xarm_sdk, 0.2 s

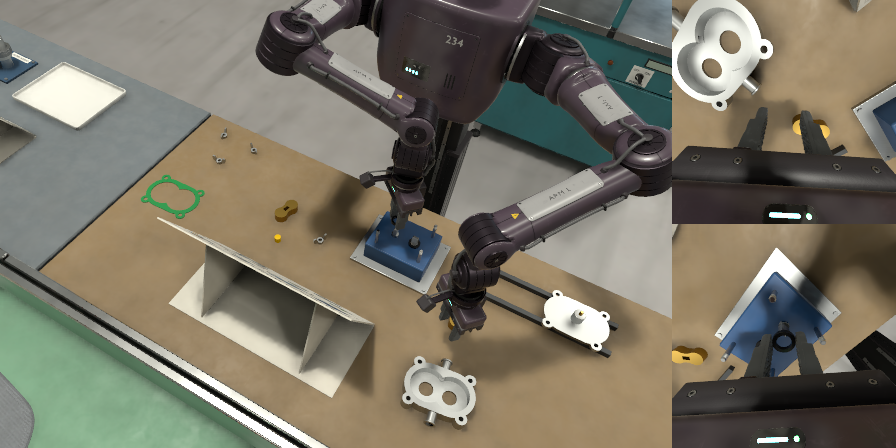R 330 54 124, -1 0 -100, -70 -72 0, 27. L 503 261 92, 0 0 -100, -68 -73 0, 38. Base. Camera 1107 270 1088, -56 -27 -78, -49 87 5
right.set_servo_cartesian([329.9, 54.4, 124.0, 179.9, 0.4, -44.1])
right.set_gripper_position(209)
left.set_servo_cartesian([503.1, 261.1, 92.0, 179.9, 0.1, -43.1])
left.set_gripper_position(296)
base.move(0.0, 0.0, 0.0)

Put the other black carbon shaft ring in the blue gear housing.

right.set_servo_cartesian([329.3, 55.6, 122.2, 179.9, 0.4, -44.1])
right.set_gripper_position(173)
left.set_servo_cartesian([503.1, 261.3, 91.9, 180.0, 0.2, -43.1])
